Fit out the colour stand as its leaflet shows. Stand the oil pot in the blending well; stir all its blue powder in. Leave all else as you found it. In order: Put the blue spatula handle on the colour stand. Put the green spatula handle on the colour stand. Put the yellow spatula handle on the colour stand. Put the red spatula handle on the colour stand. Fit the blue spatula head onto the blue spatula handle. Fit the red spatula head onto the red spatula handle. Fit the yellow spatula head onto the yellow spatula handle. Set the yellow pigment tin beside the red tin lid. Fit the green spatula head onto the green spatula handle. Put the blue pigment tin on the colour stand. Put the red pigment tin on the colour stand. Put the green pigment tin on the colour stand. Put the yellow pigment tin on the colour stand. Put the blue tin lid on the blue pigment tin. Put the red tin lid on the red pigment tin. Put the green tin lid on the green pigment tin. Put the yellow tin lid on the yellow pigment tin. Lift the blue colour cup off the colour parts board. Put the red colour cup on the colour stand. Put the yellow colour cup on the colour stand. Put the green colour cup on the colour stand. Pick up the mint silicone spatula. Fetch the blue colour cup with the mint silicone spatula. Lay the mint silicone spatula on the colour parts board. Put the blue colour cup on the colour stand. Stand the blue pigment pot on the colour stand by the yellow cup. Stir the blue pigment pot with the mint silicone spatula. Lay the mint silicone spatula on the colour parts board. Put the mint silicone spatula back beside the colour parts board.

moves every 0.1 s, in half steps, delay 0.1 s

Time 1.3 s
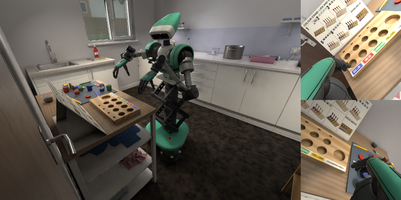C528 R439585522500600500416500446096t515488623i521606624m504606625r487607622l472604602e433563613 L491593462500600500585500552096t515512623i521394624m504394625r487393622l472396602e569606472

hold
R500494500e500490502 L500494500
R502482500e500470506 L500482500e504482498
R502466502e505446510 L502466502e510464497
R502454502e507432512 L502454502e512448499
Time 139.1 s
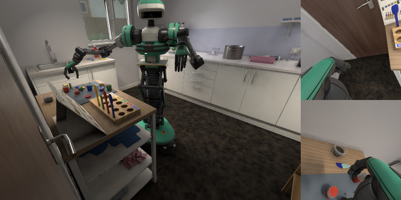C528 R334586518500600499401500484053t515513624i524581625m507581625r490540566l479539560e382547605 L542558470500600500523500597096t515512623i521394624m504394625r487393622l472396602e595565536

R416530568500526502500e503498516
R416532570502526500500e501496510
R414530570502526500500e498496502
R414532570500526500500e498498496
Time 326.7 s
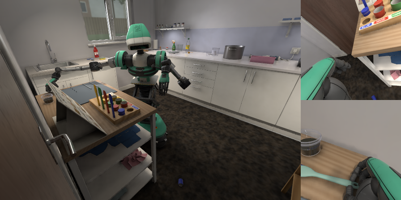C528 R274624530528591470427499431003t518533606i519558608m507545563r490542556l478542551e348583606 L519609494500600500524500597096t515512623i521394624m504394625r487393622l472396602e577617553

R500464500
R500468500
R500476500
R500486500
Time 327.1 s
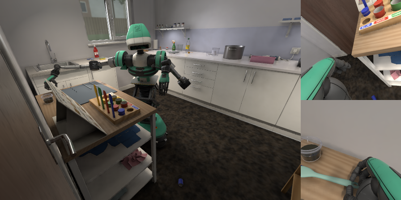C528 R274617530528591470427499431003t518533606i519558608m507545564r490543557l478542552e348581606 L519609493500600500524500597096t515512623i521394624m504394625r487393622l472396602e577617553

R500492500
hold
hold
hold
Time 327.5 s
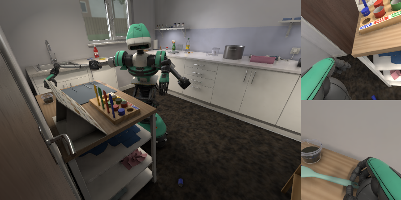C528 R274616530528591470427499431003t518533606i519558608m507545564r490543557l478542552e348580606 L519609494500600500524500597096t515512623i521394624m504394625r487393622l472396602e577617553

hold
R505488514498500500500
R513476519e497458550
R521474513498496502500t499504498r500500501e500424556
R517488517498498502500e501416544
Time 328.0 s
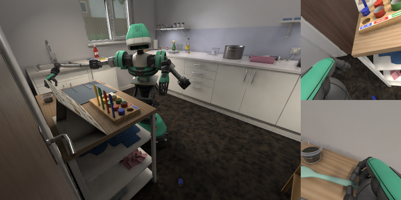C528 R275613532528591469427499431003t518533606i519558608m507545564r490543557l478542552e348573613 L519609493500600500524500597096t515512623i521394624m504394625r487393622l472396602e577617553

R508498530498502500500t500505497i501495497r499500500
R506500530498504498500t501506497i501494497r500500499l501500499
R510498525t500504498i500496498
R510496523498502500500
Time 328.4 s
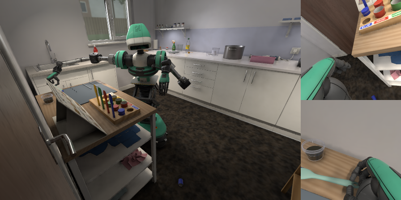C528 R277612537527591468427498432003t518533606i519558608m507545564r490543557l478542552e349560619 L519609493500600500524500597096t515512623i521394624m504394625r487393622l472396602e577617553

R518496535
R534498562496502502500r500500501l500500501e528450564
R546500589494504502500e542458593
R551506603492504501500t500505497i501495497r499500500e551480605
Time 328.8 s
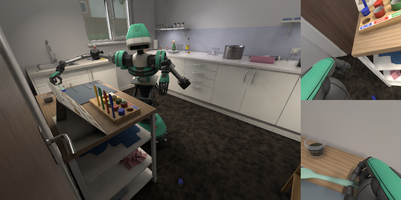C528 R282612546525591466426495433003t518533606i518558608m507545564r490543557l478542552e354551631 L519610493500600501524499597096t515512623i521394624m504394625r487393622l472396602e577617553

R553514603494502500500t500506497i501494497l500500499e553504603
R555520599494502500500m500500499e559520600
R552526589494502500500t501508496i502493496r500501499e558532590
R545530577t501509496i502492496e553540573
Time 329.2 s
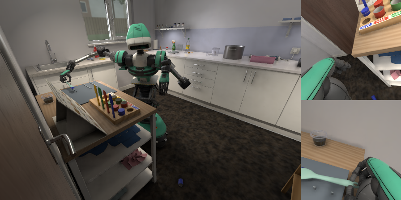C528 R292614566523589461424491435003t518534606i518558608m507545563r489542557l478542551e366554652 L519609494500600500524500597096t515512623i521394624m504394625r487393622l472396602e577617553

R534530560498500500500e542540553
R523532543
R516530527t501506497i500494497
R509528515t501503498i500496498
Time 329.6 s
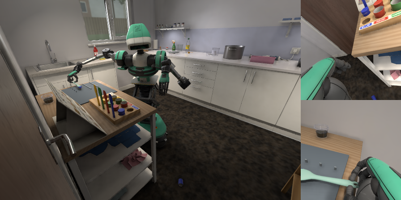C528 R298620577522589459424489436003t518534607i519559608m507545563r490543556l478542551e373560660 L519609494500600500524500597096t515512623i521394624m504394625r487393622l472396602e577617553

R503522508m500500501
R500518502r500499501l501500501
R500514500t500504498
R500510500
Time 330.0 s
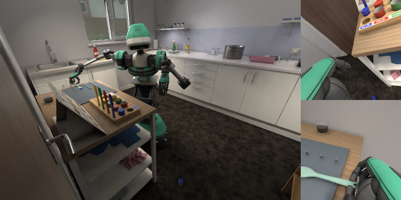C528 R299625578522589459424490436003t518533606i519558608m507545564r490543557l478542551e372562660 L519609494500600500524500597096t515512623i521394624m504394625r487393622l472396602e577617553

R500506500
R500506500
hold
hold
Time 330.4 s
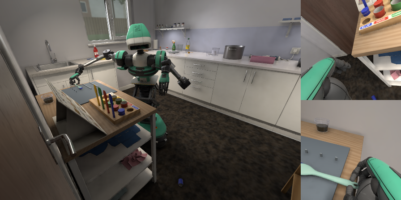C528 R299626578522589459424490436003t518534606i519558608m507545564r490542557l479542552e372562660 L519609494500600500524500597096t515512623i521394624m504394625r487393622l472396602e577617553

hold
R500498500
R500496500t500503499i500497499
R500496500t500501500i500499500
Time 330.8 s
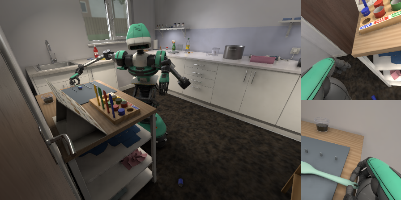C528 R299626578522589459424490436003t518534606i519558608m507545564r490542557l479542552e372562660 L519609494500600500524500597096t515512623i521394624m504394625r487393622l472396602e577617553

R500496500t500499500i500501500
Rt500498500i500502500
Rt500497500i500503499
Rt500497500i500503500
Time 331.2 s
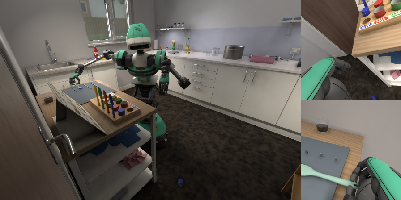C528 R299626578522589459424490436005t518532606i518559608m507545564r490542557l479542552e372562660 L519609494500600500524500597096t515512623i521394624m504394625r487393622l472396602e577617553

Rt499494500i499507500m500499503r500500502l500499502
Rt499497500m500500506l500498503
Rm500500506r500498506l501497504
Rm500500506l501498503
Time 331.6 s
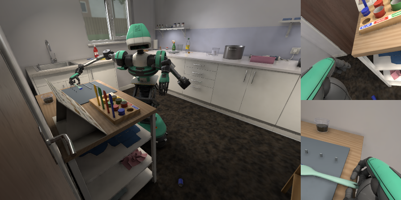C528 R299626578522589459424490436013t517527606i517566608m507544568r490542559l478540554e372562660 L519609494500600500524500597096t515512623i521394624m504394625r487393622l472396602e577617553

R500498500m500499505r500500504l501499503
Rr500500502
Rr500500502l500500502
hold
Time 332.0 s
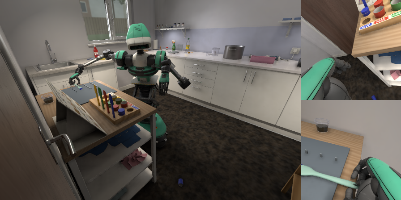C528 R299625578522589459424490436013t517527607i517567608m507544574r490541565l479538558e372562660 L519609494500600500524500597096t515512623i521394624m504394625r487393622l472396602e577617553

Rr500500502l500500501
Rm500500501l500500501
R500494500l500501501
R500486500
R502474502504498500500
R504464504512496503500
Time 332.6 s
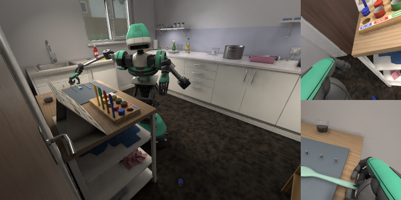C528 R299623578523589460424490435013t517527607i517567608m507544574r490541566l478539559e373561660 L519609494500600500524500597096t515512623i521394624m504394625r487393622l472396602e577617553

R506460506520492507500
R507460508527490508500
R507464508527490508500
R506474506522490507500
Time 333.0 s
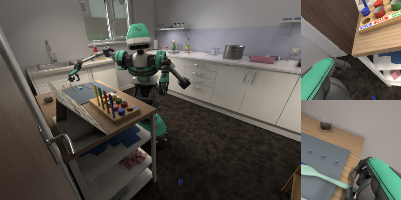C528 R300616580519595476429497430013t517527607i517567608m507544574r490541566l478539559e373551658 L519609494500600500524500597096t515512623i521394624m504394625r487393622l472396602e577617553

R504486504514494505500
R502494502
hold
hold
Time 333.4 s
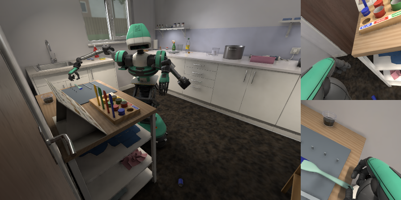C528 R301614581518597483431500428013t517527607i517567608m507544574r490541566l478539559e373547657 L519609494500600500524500597096t515512623i521394624m504394625r487393622l472396602e577617553

hold
Rt500499501i500501502
Rt501493508i500509510m499501511
Rt502480517i501523517m498514535
Rt501471516i503533513m499537547
Rt499470509i506528505m500558538
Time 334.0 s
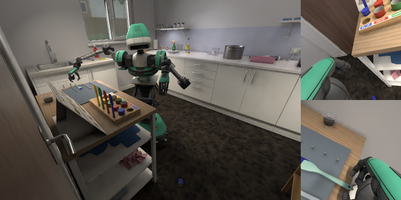C528 R301614581518597483431500428047t519510622i518590625m505555608r490541566l478539559e373548657 L519609494500600500524500597096t515512623i521394624m504394625r487393622l472396602e577617553

Rt498478501i506515500m501545518
Rt497489498i504506499m501527502
Rt498495499m501512500
Rm501507500
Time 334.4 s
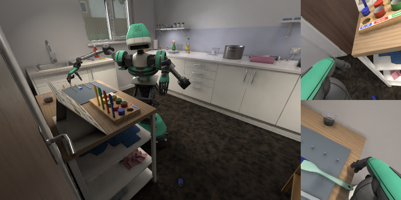C528 R301614581518597483431500428096t516489623i524603625m506602625r490541566l478539559e373548657 L519609494500600500524500597096t515512623i521394624m504394625r487393622l472396602e577617553

hold
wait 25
R500500500t500508502i500499500m500497500
R500500498t500514502i500494500m500492500
R500502498502498500500t500516501i500492499m500489499
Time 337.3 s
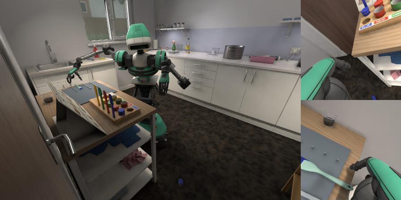C528 R301614581518597483431500428092t516494624i523598627m507603626r490541566l478539559e373548657 L519609494500600500524500597096t515512623i521394624m504394625r487393622l472396602e577617553

R500502498t499512500m500489500
R500502498502500502500t499509500i500493499m500488500
R500502496t500511500i500489500m500488500
R500502496t500513500i500487500m500488500
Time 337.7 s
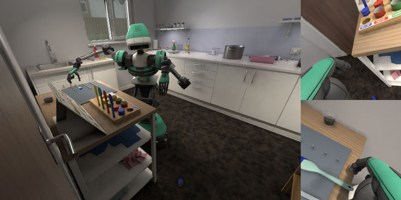C528 R301615581517597484431500428064t515508625i523588625m506588625r490541566l478539559e373547657 L519609494500600500524500597096t515512623i521394624m504394625r487393622l472396602e577617553

R500502496i500488500m500488500
R500504498t500509500i500488500m500488500
R500504498t500509500i500488500m500488500
R500502498t500509500i500490500m500490500
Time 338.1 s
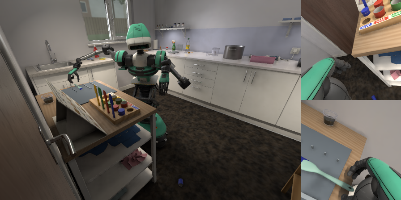C528 R301615580517597484431500428037t515521625i523572625m506573625r490541566l478539559e373547656 L519609494500600500524500597096t515512623i521394624m504394625r487393622l472396602e577617553

R500502498500500502500t500503499i500498499m500498499
R500502498i500499500m500498500
R500502498t500501500m500499500
R500502496502500500500t501507499i500496500m500495500r500500499l501500499
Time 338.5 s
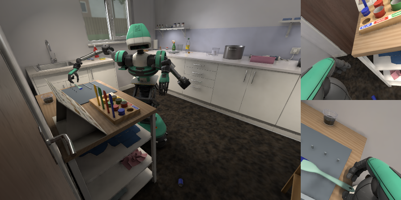C528 R301616579516597484431500428029t515525624i523569625m506569625r490541566l478539559e372547656 L519609494500600500524500597096t515512623i521394624m504394625r487393622l472396602e577617553

Rt500500501i500499500m500498500r500499500l501500500
R500502498t500501500i500499500
R500502498500500502500l500500501
R500504498
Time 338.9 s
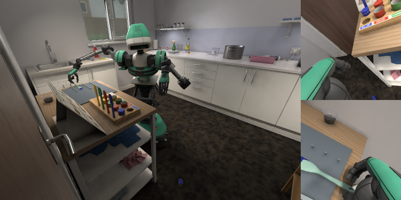C528 R301617579516598485431500428024t515527624i523567625m506566625r490540566l479539559e372547656 L519609494500600500524500597096t515512623i521394624m504394625r487393622l472396602e577617553

R500504498
R500502498
R500502498
R500502498502500502500
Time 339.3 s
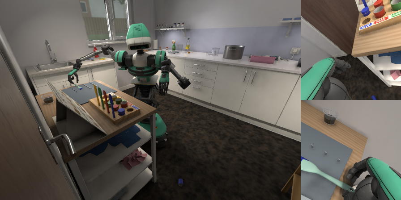C528 R300617578516598485431500428024t515527624i523567625m506566625r490540566l479539560e372547655 L519609494500600500524500597096t515512623i521394624m504394625r487393622l472396602e577617553

R500502498
R500502498
R500502498
hold
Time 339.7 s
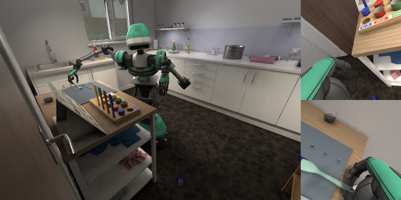C528 R300618578515598486431500428024t515527624i523567625m506566625r490540566l479539560e371547655 L519609494500600500524500597096t515512623i521394624m504394625r487393622l472396602e577617553

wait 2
R500506500
R500514500
R500518500
R502516500
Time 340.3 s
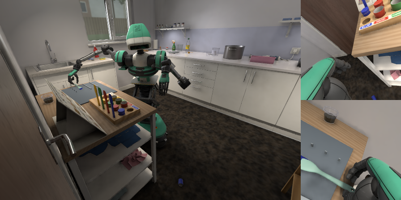C528 R300620578515598486431500428024t515527624i523567625m506566625r490540566l479539560e371547655 L519609494500600500524500597096t515512623i521394624m504394625r487393622l472396602e577617553

R502512500
R500508500
R500506500
R500504500
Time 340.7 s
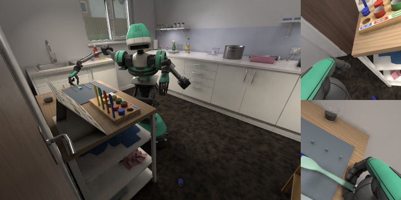C528 R300622578515598486431500428024t515527624i523567625m506566625r490540566l479539560e370548655 L519609494500600500524500597096t515512623i521394624m504394625r487393622l472396602e577617553

hold
hold
hold
Rt500504500i500496500m500495500
hold
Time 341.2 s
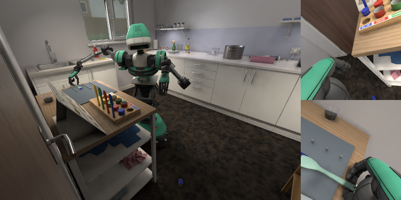C528 R301623578515598486431500428023t515528624i523566625m506566625r490540566l479539560e370548654 L519609494500600500524500597096t515512623i521394624m504394625r487393622l472396602e577617553

Rt500504500i500495500m500495500
Rt500504500i500495500m500495500
Ri500495500m500495500
Rt500504500i500495500m500495500
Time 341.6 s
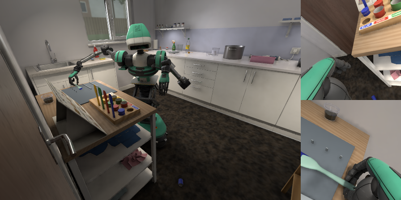C528 R301623578515598486431500428013t515532624i523560626m507560626r490540566l479539560e370548655 L519609494500600500524500597096t515512623i521394624m504394625r487393622l472396602e577617553

Rt500501500i500499500m500499500
R500500500t500508498i500497499m500497498r500501499l500500499
Rt501516494i499494497m499493496r500500497l500500497
Rt502521492i498491496m499491495l501500497
